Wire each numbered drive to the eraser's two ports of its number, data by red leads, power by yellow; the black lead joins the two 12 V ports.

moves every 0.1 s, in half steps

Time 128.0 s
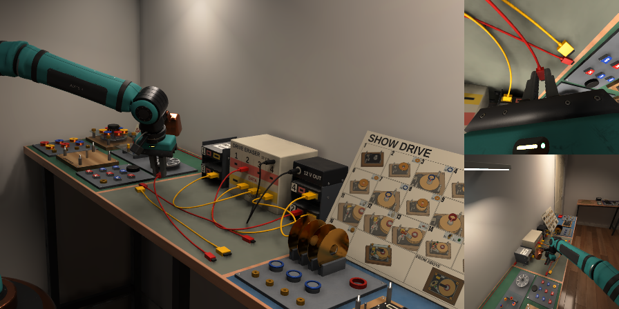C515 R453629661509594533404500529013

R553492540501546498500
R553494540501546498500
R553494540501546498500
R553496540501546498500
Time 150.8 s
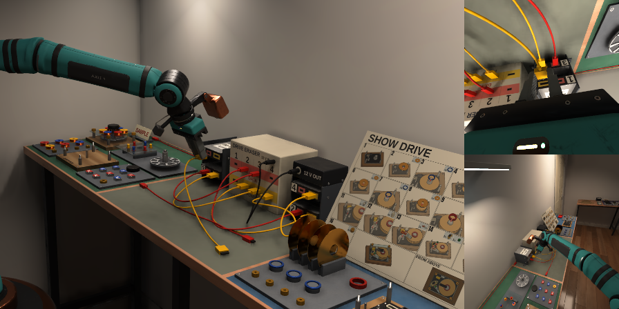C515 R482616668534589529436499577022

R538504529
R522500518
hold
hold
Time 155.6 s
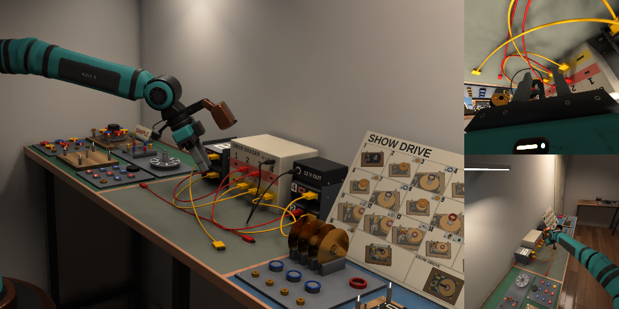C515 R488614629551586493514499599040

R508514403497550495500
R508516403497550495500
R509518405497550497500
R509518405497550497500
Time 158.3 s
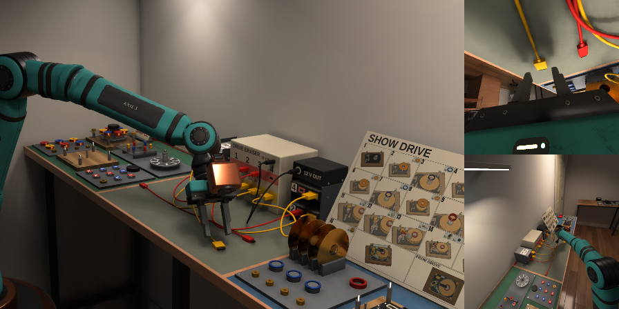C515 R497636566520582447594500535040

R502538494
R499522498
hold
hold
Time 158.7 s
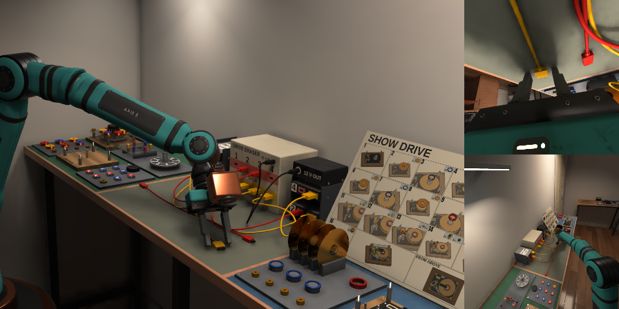C515 R497641566521582447593500536040

R498498499500498500460
hold
hold
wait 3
R498482501500496500500
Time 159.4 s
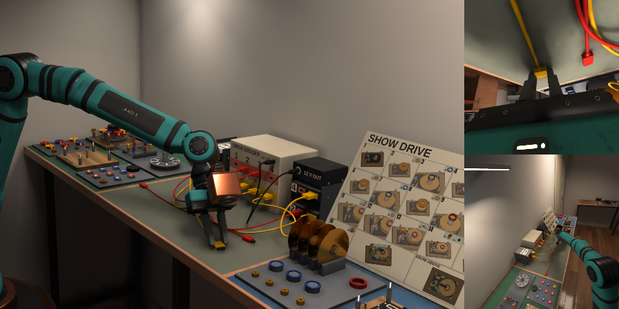C515 R497641566521582447593500537022

R498466506500488500500
R497448518500476500500
R495440532500466500500
R495444548501460498500
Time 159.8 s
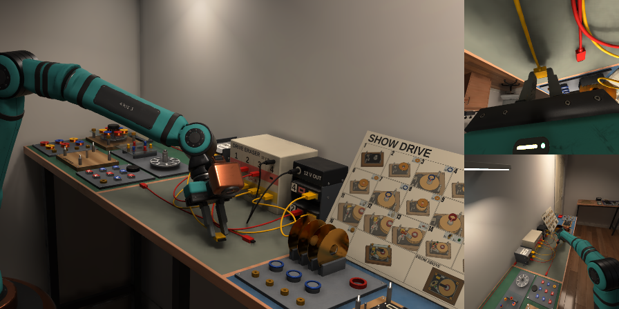C515 R497635568526582449588501547022

R496448561501456498500
R495456569501454498500
R494460573500452500500
R494462575500452500500
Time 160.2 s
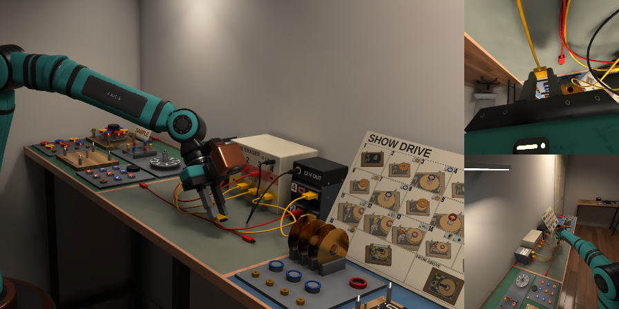C515 R497627579539582458574500568022

R493466577500452500500
R493468579501452498500
R493468579502452499500
R493470579502452499500
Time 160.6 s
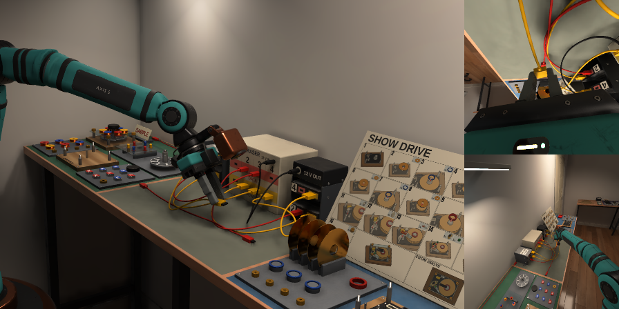C515 R497622591549582469553501585022

R493470579502454501500
R493472579500454500500
R492472581500454500500
R492474581501452498500
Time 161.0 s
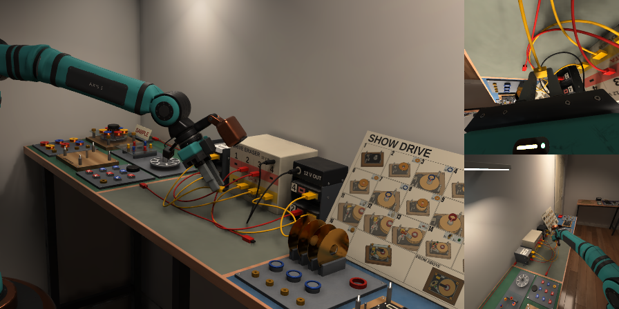C515 R496618604555582483528501596022

R492476581502452499500
R492478581502452501500
R492478581502452501500
R490482582500452500500
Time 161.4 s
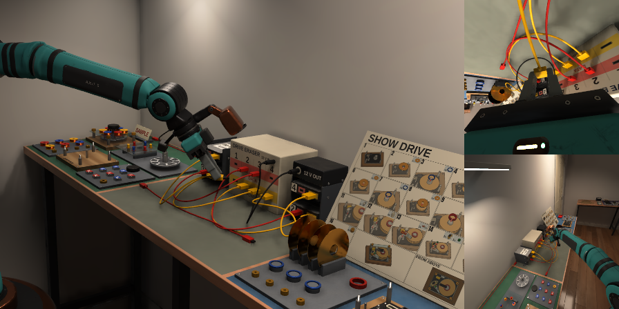C515 R495615618557582499501501600022

R492488583502452501500
R490498582502452501500
R492506581502452501500
R492514581502452501500
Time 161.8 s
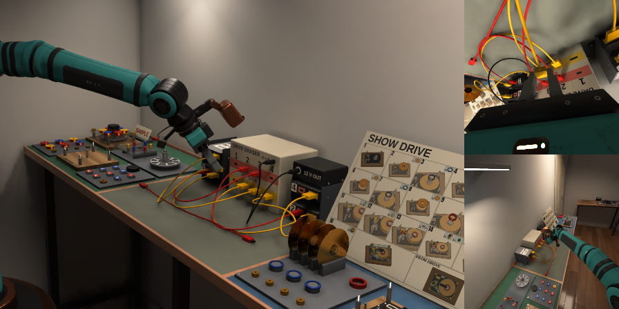C515 R495614632555582514474500597022

R493520579500454500500
R498534576500454500500
R505550572500456500500
R520566562502464501500
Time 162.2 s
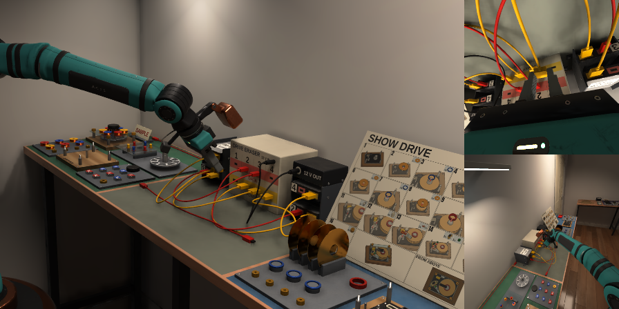C515 R495619644550582528450501587022

R532572550502474501500
R537556539
R533532530
R520510518501498498500
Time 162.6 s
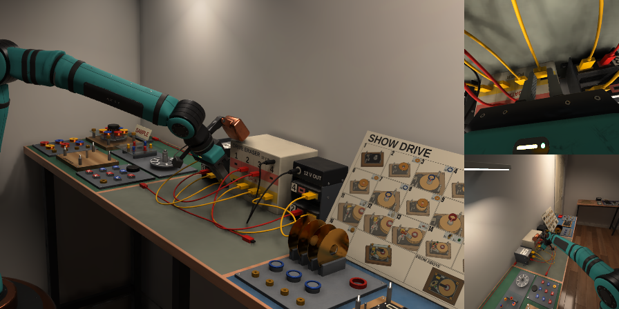C515 R500630652545582534440500580022

hold
R501498502
hold
hold
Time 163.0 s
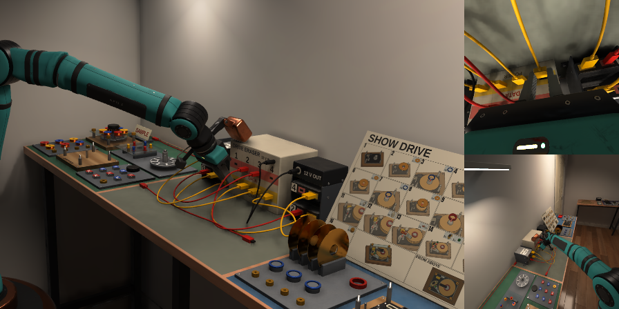C515 R502630653546582534440500580022

hold
R499496502
R503494505
R506496508
R510496509
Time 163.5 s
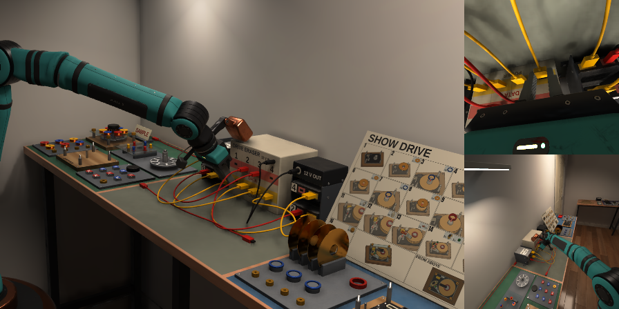C515 R503630653546582534440500580022

R511498511
R513498512
R515498514
R520498518
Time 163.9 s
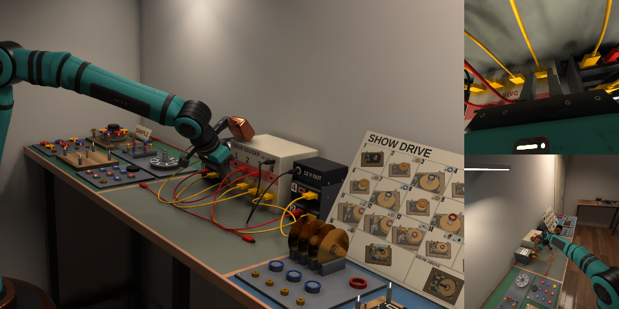C515 R504630654545583534440500580022

R521500520
R520500518
R518500517503500497500
hold
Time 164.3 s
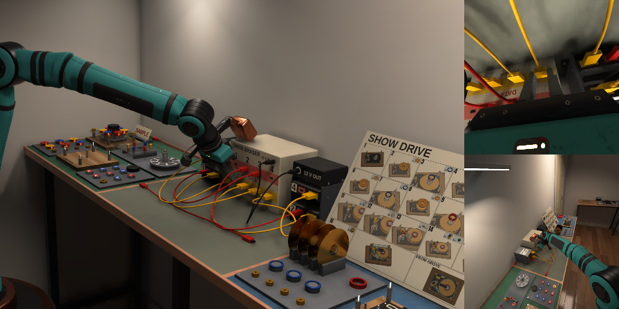C515 R505630655544584533440500580022

hold
hold
R507500506
R499500498
R497500497
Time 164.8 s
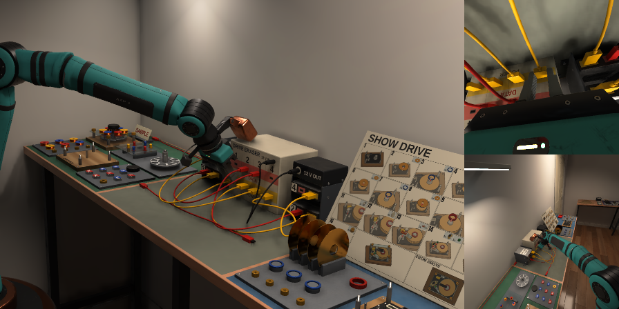C515 R505630655544583534440500580022

R496500499503500497511
R498500501501500498500
hold
hold
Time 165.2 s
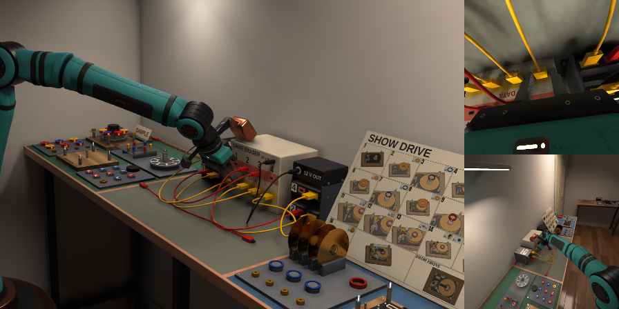C515 R505631656545582534440500580033

hold
hold
R498496499
hold
